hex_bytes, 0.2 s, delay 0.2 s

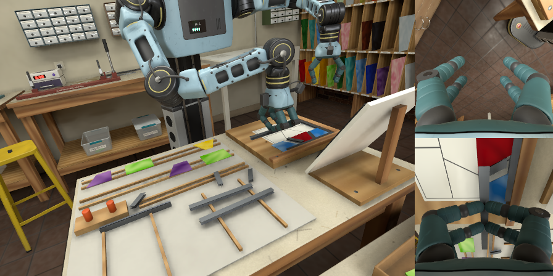R 167 297 606, -1 100 -1, 41 0 -91, 0, tips 19 -7 109, 19 9 109, -19 9 109, -19 -7 109. L 428 232 886, 0 100 0, -94 0 35, 58, tips 19 37 131, 19 -37 131, -19 -37 131, -19 37 131. Base. Camera 1211, -6 43 90, 99 13 0

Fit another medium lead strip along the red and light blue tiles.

8EF7C18A0800800800FFF8008008008008008008008008008008008008008008008008008007A6800800800800800800800800800800800800800800800
